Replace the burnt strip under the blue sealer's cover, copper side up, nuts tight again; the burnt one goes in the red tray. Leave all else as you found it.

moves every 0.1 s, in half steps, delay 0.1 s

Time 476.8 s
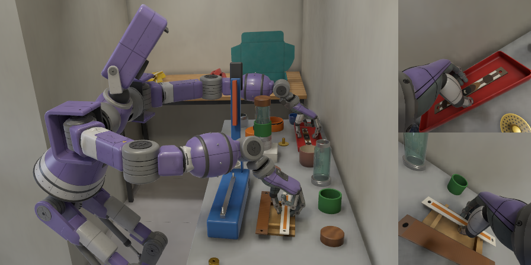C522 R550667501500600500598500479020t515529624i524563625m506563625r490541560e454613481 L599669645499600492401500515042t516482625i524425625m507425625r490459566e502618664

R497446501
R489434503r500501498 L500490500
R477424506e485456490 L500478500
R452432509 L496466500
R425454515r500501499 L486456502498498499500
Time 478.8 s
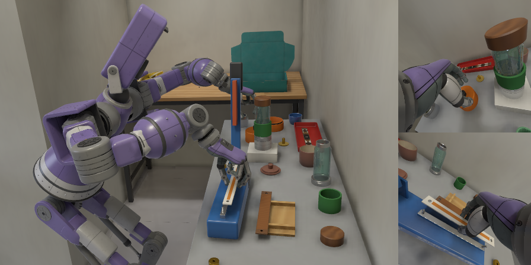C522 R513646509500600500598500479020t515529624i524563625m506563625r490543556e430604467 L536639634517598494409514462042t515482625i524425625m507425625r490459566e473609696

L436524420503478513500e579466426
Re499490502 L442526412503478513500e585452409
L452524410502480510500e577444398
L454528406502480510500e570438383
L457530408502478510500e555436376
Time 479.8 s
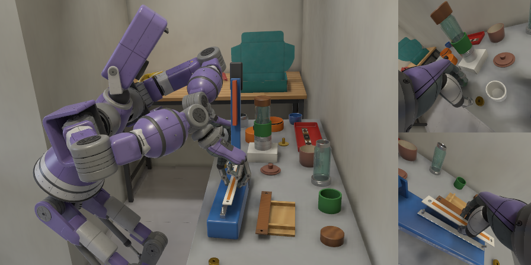C522 R513646509500600500598500479020t515529624i524563625m506563625r490543556e430602467 L510656590502600500430502429042t515482625i524425625m507425625r490459566e504587644

L494538486500494504500e508514472
L497526496
L500514500
hold
L500500500500498500500
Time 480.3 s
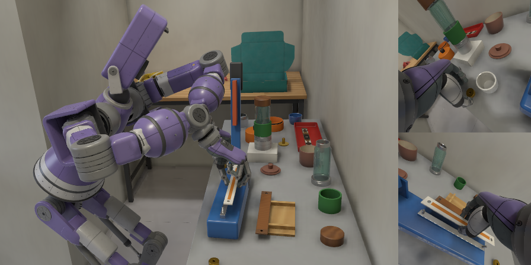C522 R513646509500600500598500479020t515529624i524563625m507563625r490543556e430602467 L508663587500600500432500426042t515482625i524425625m507425625r490459566e506589635

hold
hold
hold
hold
Rr500498500
hold
hold
Rr500498501
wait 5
R489502503
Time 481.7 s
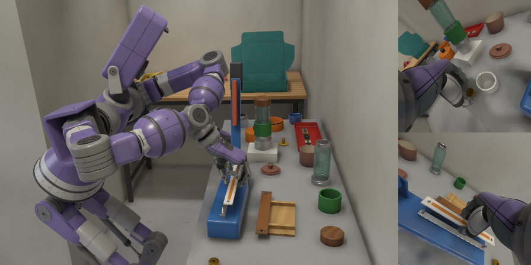C522 R513646509500600500598500479020t515529624i524563625m507563625r490540557e430602467 L508663587500600500433500426042t515482625i524425625m507425625r490459566e506589635

R479506505
R482510504497502501500
R489514503
R495510502
R498504499
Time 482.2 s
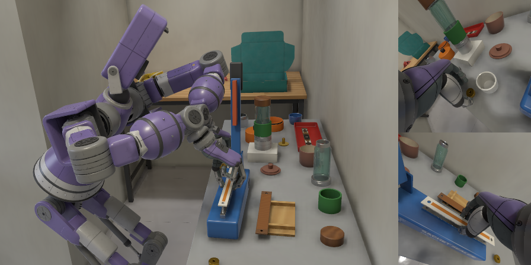C522 R510648510500600499598500478020t515529624i524563625m507563625r490540557e428603466 L508663587500600500433500426042t515482625i524425625m507425625r490459566e506589635

hold
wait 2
R500504500
R501508503
R499508502
R500508500
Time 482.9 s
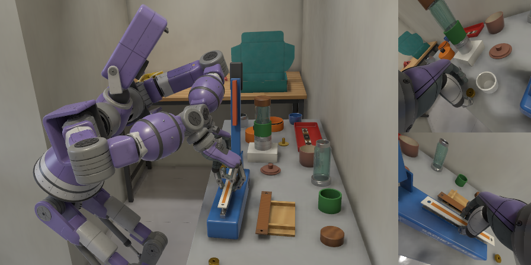C522 R510650510499600499598500478020t515529624i524563625m507563625r490540557e428604466 L508663587500600500433500426042t515482625i524425625m507425625r490459566e506589635

R501508498
R500508500
hold
R500502500
hold
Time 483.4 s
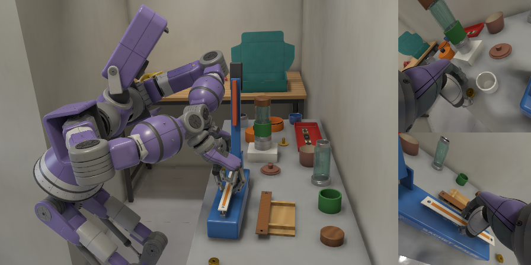C522 R510651510500600499598500478020t515529624i524563625m507563625r490540557e428605466 L508663587500600500433500426042t515482625i524425625m507425625r490459566e506589635

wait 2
R500504500
R500508500
R500512500
R500512500
R500510500
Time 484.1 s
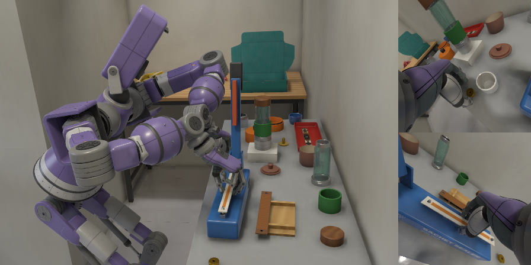C522 R510653510499600499598500478020t515529624i524563625m507563625r490540557e429605466 L508663587500600500433500426042t515482625i524425625m507425625r490459566e506589635

R500506500
hold
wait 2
Rt500507498i500497499m500496498r500499501
Rt499500500i500499500m500499500r500500501
Rt500499500i500501500m500501500r500501500
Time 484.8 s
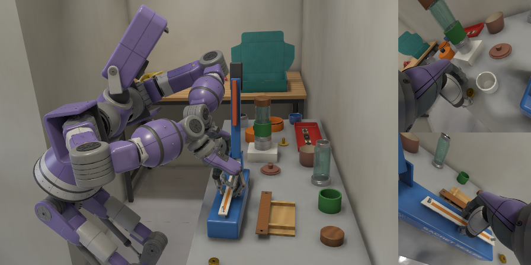C522 R510655510500600499598500478020t515528624i524563625m507563625r490540557e429606466 L508663587500600500433500426042t515482625i524425625m507425625r490459566e506589635

Rt500499500i500502500m500502500r500501499
Rt500499500i500503500m500503500
Rt500498500i500503500m500503500
Rt500492500i500509500m500509500r500499503
Rt501491500i500510500m500510500r500499505
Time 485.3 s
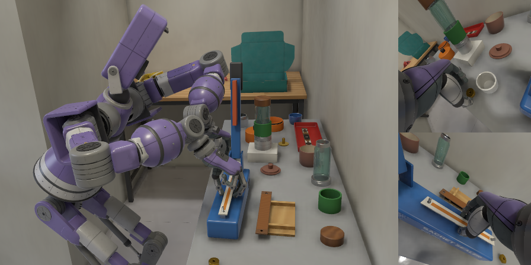C522 R510655510500600499598500478027t514525624i524567625m507567625r490540557e429606466 L508663587500600500433500426042t515482625i524425625m507425625r490459566e506589635

Rm499508500r500500507
hold
Rt500499500r500501504
hold
hold
hold
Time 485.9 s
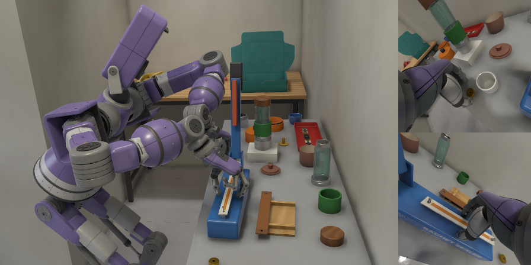C522 R510655510500600499598500478044t515517624i524576625m506576625r490540566e429606466 L508663587500600500433500426042t515482625i524425625m507425625r490459566e506589635

R500492500
R500478500
R510466498
R526462493
R549468487
R572482483e542490519
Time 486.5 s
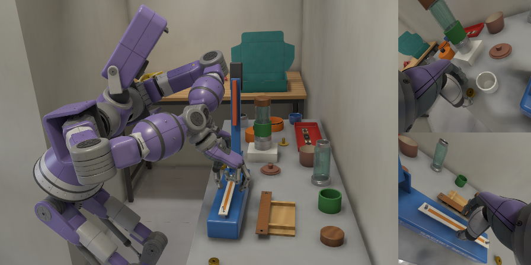C522 R512648509500600499598500478044t515517624i524576625m506576625r490540566e430604467 L508663587500600500433500426042t515482625i524425625m507425625r490459566e506589635

R584504481e551498524
R582528481501500498500e549508523
R564546486501498498500
R537558490
R516558495
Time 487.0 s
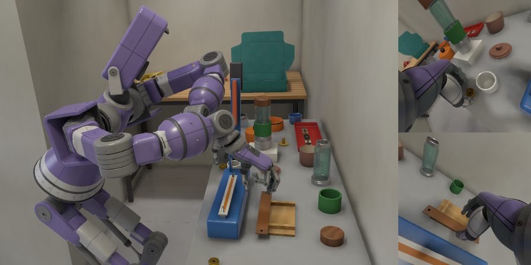C522 R532651505499600500598501479044t515517624i524576625m506576625r490540566e442605473 L508664587500600500433500426042t515482625i524425625m507425625r490459566e506590635

R505550498
R502532501
R500516500
hold
hold
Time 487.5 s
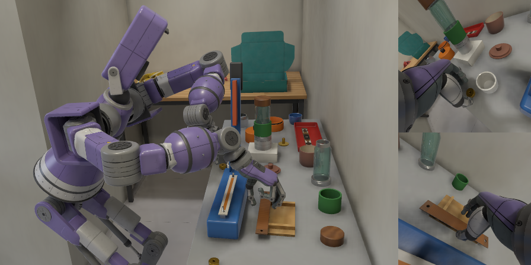C522 R534662505500600500598500479044t515517624i524576625m506576625r490540566e444610473 L508663587500600500433500426042t515482625i524425625m507425625r490459566e506589635

hold
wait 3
R500514500t500503500i500499500m500498500
R501526498t500508499i499496500m500496499r500500499
R501526498t500503500i500499500m500498500r500500501
R500520500t500499500m500501500
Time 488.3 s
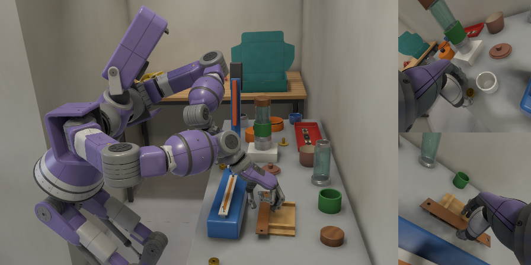C522 R534665504500600500598500479040t515520624i524575625m506575625r490540566e444611473 L508663587500600500433500426042t515482625i524425625m507425625r490459566e506589635

R499512502r500500501
Rm500501500
hold
hold
Rt500505500i500495500m500495500
hold
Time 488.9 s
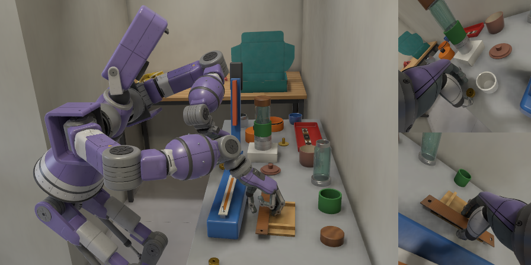C522 R534668504500600500598500479041t515519624i524575625m506575625r490540566e444613473 L508663587500600500433500426042t515482625i524425625m507425625r490459566e506589635

Ri500495500m500495500
Rt500503500i500495500m500495500
Rt500503500i500495500m500495500
Rt500498500i500498500m500495500
Rt500504499m500499499r500500499
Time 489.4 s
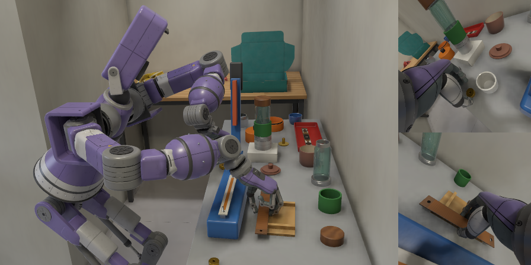C522 R534668504500600500598500479030t515523624i524568626m506568626r490540566e444613473 L508663587500600500433500426042t515482625i524425625m507425625r490459566e506589635

Rt501511498i499497499m500497498r500500497
Rt501517496i499494498m500496497
Rt501514497m500495498r500500497
R500494500i499492498m500493498r500500497
R500480500t501513497r500500497
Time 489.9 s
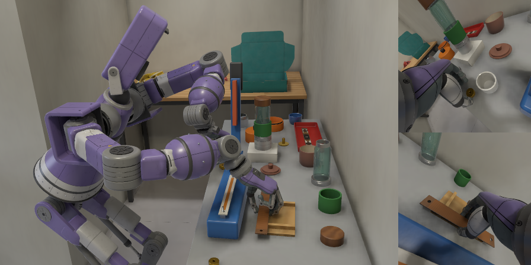C522 R534668504500600500598500479028t515525624i524568625m506568625r490540563e444613473 L508663587500600500433500426042t515482625i524425625m507425625r490459566e506589635

R500466500r500500497e497476501
R500454500r500501497
R495442502
R485432503r500501497
R469432507
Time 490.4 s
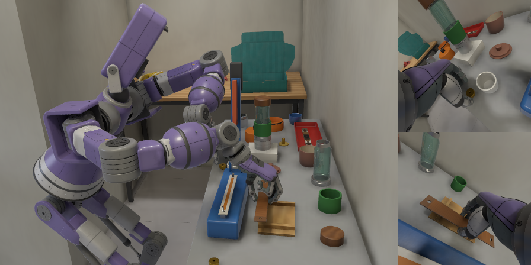C522 R533656505500600500598500479028t515525624i524567625m506568625r490541558e443608473 L509663587500600500433500426042t515482625i524425625m507425625r490459566e506589635

R447446511
R436468514r500501499
R439486513502500501500e460490482 Le499500502
R449498512
R459502510
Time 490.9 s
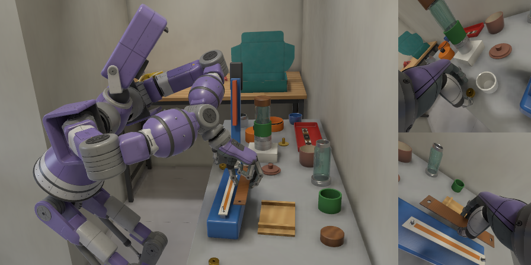C522 R519646508500600500598500479028t515525624i524567625m506567625r490542556e435603469 L508664587500600500433500426042t515482625i524425625m507425625r490459566e506589635

R474498507
R487500503
hold
hold
hold
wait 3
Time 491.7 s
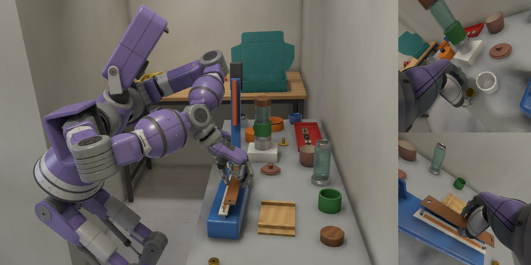C522 R514646509500600500598500479028t515525624i524567625m506568625r490541557e431603467 L508663587500600500433500426042t515482625i524425625m507425625r490459566e506589635

Rr500498501
hold
hold
Rr500498501
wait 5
R492500503
R484502505
R479504505498500499500
R480508503
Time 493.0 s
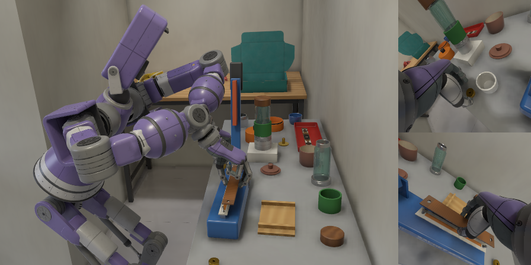C522 R513646509500600500598500479028t515525624i524567625m506568625r490539558e430603467 L508663587500600500433500426042t515482625i524425625m507425625r490459566e506589635

R485510503499502502500
R492512503
hold
R500504500
hold
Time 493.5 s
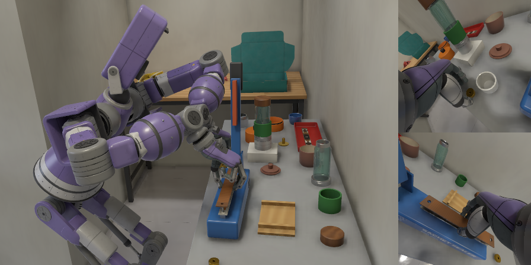C522 R510649510499600499598500478028t515525624i524567625m506568625r490539558e428604466 L508663587500600500433500426042t515482625i524425625m507425625r490459566e506589635

hold
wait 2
R503500499500498500500
hold
R500504500
R500506500
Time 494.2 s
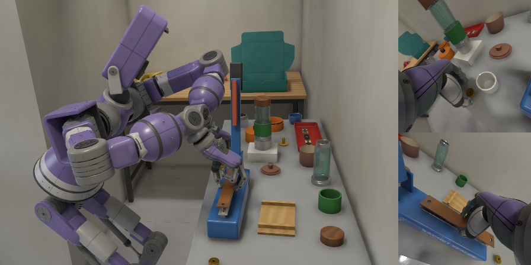C522 R510649510499600499598500479028t515525624i524567625m506568625r490539558e428604466 L508663587500600500433500426042t515482625i524425625m507425625r490459566e506589635

R500508500
R500508500
R500508500
hold
R498502499
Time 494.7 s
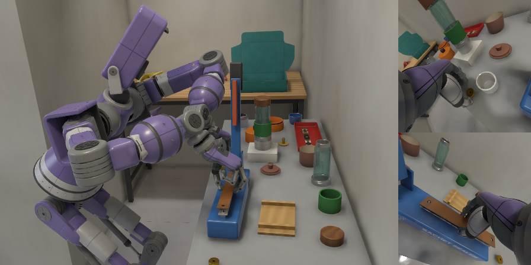C522 R510651510499600499598500479028t515525624i524567625m506567625r490539558e428605466 L508663587500600500433500426042t515482625i524425625m507425625r490459566e506589635

hold
R500500500
hold
hold
R500504500
R500506500
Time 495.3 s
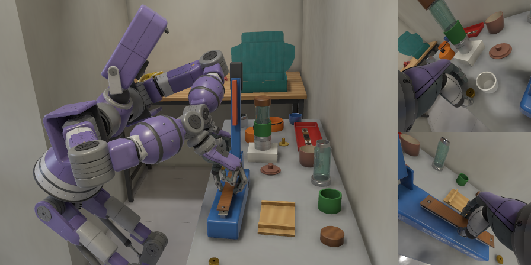C522 R510651510499600499598500479028t515525624i524567625m506567625r490539558e428605466 L508663587500600500433500426042t515482625i524425625m507425625r490459566e506589635

R500508500
R500510500
R500508500
R500504500
R500502500
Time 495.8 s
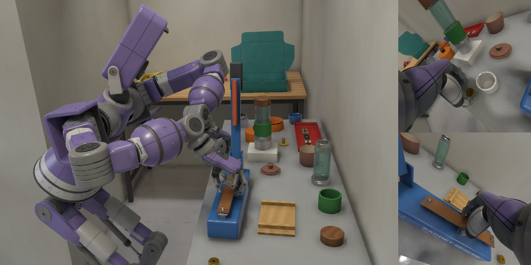C522 R510653510499600499598500479028t515525624i524567625m506567625r490539558e428606466 L508663587500600500433500426042t515482625i524425625m507425625r490459566e506589635

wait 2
Rt500507499i500496499m500497499r500499500
Rt500499500i500499500m500499500r500500501
Ri500501500m500501500r500501500
Rt500499500i500502500m500502500r500501500
Rt500499500i500503500m500503500
Rt500498500i500503500m500503500
Rt500495500i500505500m500506500r500500503
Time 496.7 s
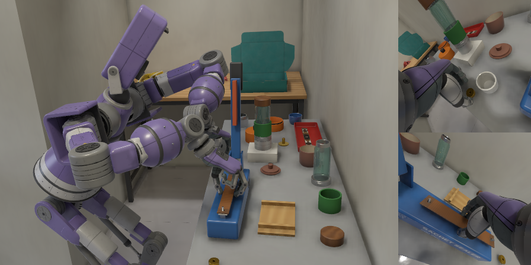C522 R510654510499600499598500479033t515522624i524570625m507570625r490539558e428607466 L508663587500600500433500426042t515482625i524425625m507425625r490459566e506589635

Rt500496500i500505500r500500505
Rr500500505
Rr500501505
hold
R500498500
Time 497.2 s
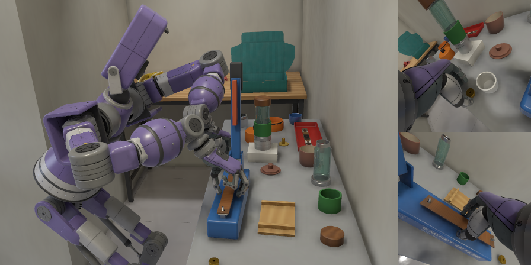C522 R510654510499600499598500479042t515518624i524575625m507575625r490540565e428607466 L508663587500600500433500426042t515482625i524425625m507425625r490459566e506589635

R499490502
R500480500e500486500
R499466497499496497500e493482501
R497452492496490495500e484482496
R492452476494486495500e469490491
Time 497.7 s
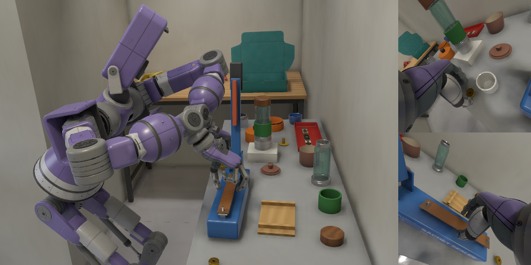C522 R510648509501600499598499481042t515518624i524575625m507575625r490540566e427604466 L508663587500600500433500426042t515482625i524425625m507425625r490459566e506589635

R485460450495482493500e447496486
R480476426494478490500
R475488408492474489500
R475498401492474489500
R473502400492474489500
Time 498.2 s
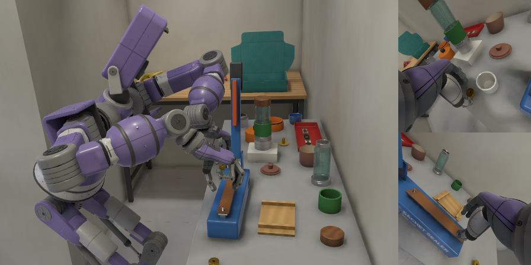C522 R505641492510599493600490501042t515518624i524575625m507576625r490540566e412605462 L508663587500600500433500426042t515482625i524425625m507425625r490459566e506589635

R475502401494474495500
R475502401496474503500
R477506400501474507500
R480516404503474511500
R484536422504474513500
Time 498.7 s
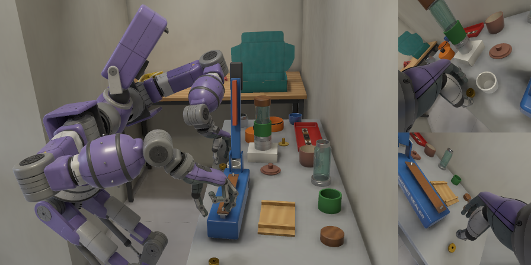C522 R499642465512599495596490525042t515518624i524575625m507576625r490540566e398610461 L508663587500600500433500426042t515482625i524425625m507425625r490459566e506589635

R489562447504476513500e523504499
R493576469503478513500e525506499
R499572484502480510500e527508500
R501560494501486507500
R501544498500492504500
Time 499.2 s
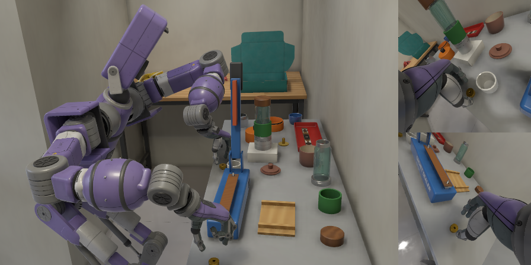C522 R497658454502600500590499544042t515518624i524575625m507576625r490540566e404612461 L508663587500600500433500426042t515482625i524425625m507425625r490459566e506589635

R500528500501494503500
R500512500
R500504500
hold
hold
hold
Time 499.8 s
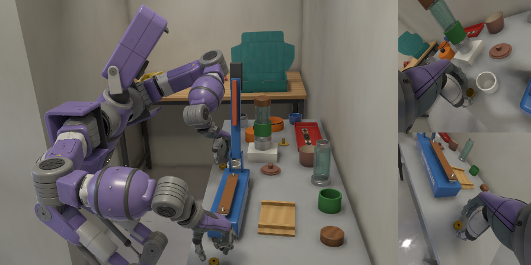C522 R496664454500600500588500547042t515518624i524575625m507576625r490540566e406613461 L508663587500600500433500426042t515482625i524425625m507425625r490459566e506589635

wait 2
R499516502t500501500 L499516502t500497500i500501500m500501500
R499530502t500506500i500498500m500498500 L498532504t501492499i500503500m499503500r500500499
R499532502t500502500 L499534502t500497500i500502500r501500500
R500524500t500503500 L500526500t500496499i500502500
R500514500t501507499i499496500m500496499r500500499 Lt500502500m500501500r500500501
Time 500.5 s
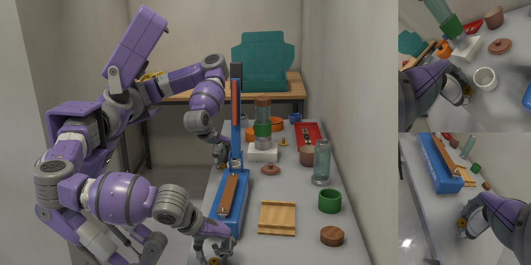C522 R496669454500600500588500547037t515522624i524574625m507574625r490540566e406615461 L508669587500600500433500426035t515477624i524427625m506428625r490459566e507592634

Rt500501500i500499500m500499500r500500501 L500504500i500501500
Rt500506499i500497499m500497499r500500499
Rt499496500i500501500m500500501r500500501 Lt500501500
Rt500500501i500498500m500498500 Lt500497500i500503500m500503500
Rt500502501i500497501m500496501 Lt500495500i500505500m500505500
Rm500495500 Li500505500m500505500
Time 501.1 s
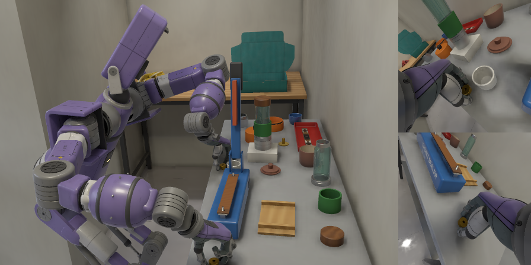C522 R496670454500600500588500547032t515524624i524571625m507571625r490540566e406615461 L508670587500600500433500426033t515477624i524429625m506430625r490459566e507593634

Rt500505500i500496500m500495500 Lt500496500i500505500m500505500
Rt500505500i500494500m500495500 Lt500496500i500505500m500505500
Rt500505500i500494500m500495500 Lt500496500i500505500m500505500
Rt500500499i500495500m499500500 Lt500501500i500503500m500505500
Rt500506498i500498499m500498499r500500499 Lt500497499m500501499
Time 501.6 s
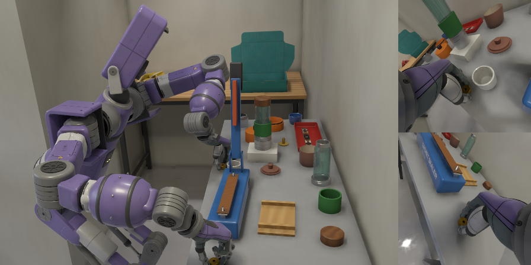C522 R496670454500600500588500547021t515528625i524564626m507564626r490540566e406615461 L508670587500600500433500426022t515473625i524436626m506437626r490459566e507593634

Rt501513496i499497498m500496498r500500497 Lt501490497i499504498m500503498r500500498
Rm500495498 Lt501484496i499505498m500504498r500500497
R500498500t501511497i499496498r500500497 L500498500t501484496i499506498m500506498
R500486500i499495499r500500497 L500488500t501486496i499507498r500500497
R500470500i499494499 L500474500m500507497r500500497
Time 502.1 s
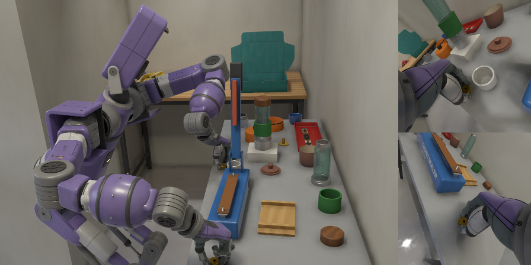C522 R496670454500600500588500547020t515530624i524565625m506565625r490540563e406615461 L508670587500600500433500426019t515470624i524436625m506437625r490459564e507593634

R499454502500494500500m500494498r500500497 L498460499
R501442503500488500500 L496452498r500500497
R503428506500482500500r500501497 L486446488500498500500
R506418514500478500500t501511497r500501497e523474503 L475446474500494500500e483452471
R514426539500476500500e529472504 L469456448500494500500r500499497e478444439
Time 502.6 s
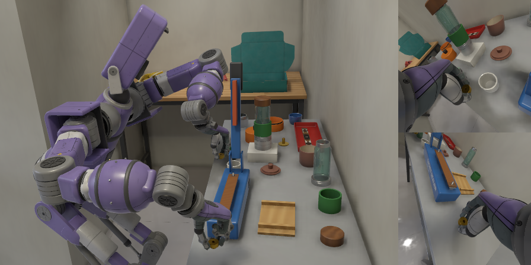C522 R497655455500600500583500556020t515530624i524565625m506564625r490541558e408612461 L506658585500600500434500425019t515471624i524436625m506437625r490459559e505587635

R522440561500474500500i499494498r500501498 L468466427500494500500e479462419
R530470576500474500500t501512497 L473470416500494500500e482482417
R534488583500474500500r500501499 L482468412500494500500r500499499e481490418
R528498576502478501500t502512497 L487466412499494502500e478494421
R522500566502482501500r500501500 L490466411499494502500e474496424
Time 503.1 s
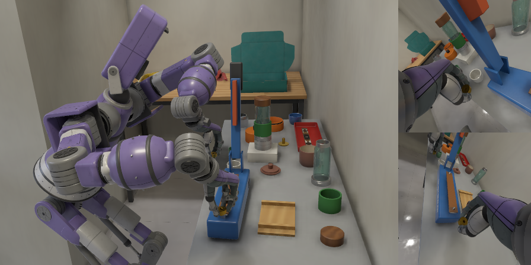C522 R503644473500600500568500574020t515530624i524565625m506564625r490542556e417607462 L500648565500600501439501421019t515471624i524436625m506437625r490458556e500578615

R517504549500486500500 L496468408498494499500e472504423
R514506534500490500500 L503472407498494499500e479524424
R507504517500494500500 L518482417500494500500e481532432
R503502506 L535492432500494500500e480526442
L544504453498496499500e491530461
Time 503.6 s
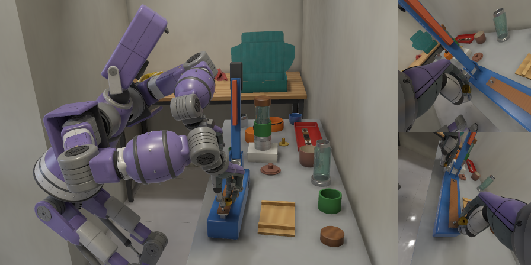C522 R507645483500600500560500580020t516530624i524565625m506564625r490543556e423607464 L501641541499600501443500418019t515471624i524436625m506437625r490458556e494582594

L548514473499498497500e501534480
L541518485499498497500
R500498500 L529516492498498499500
L515512497498498499500
hold
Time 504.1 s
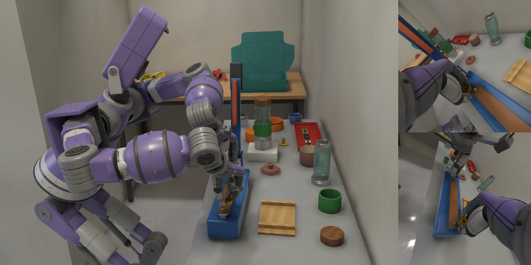C522 R507645483500600500560500580020t516530624i524565625m506564625r490543556e423607464 L511645535499600500446500416019t515471624i524436625m506437625r490458556e493589587

hold
L500500500
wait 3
R497500501 L503500499
R494500503 L505500498
R490502506t500512497m500494497 L508502497t502487497r500499499
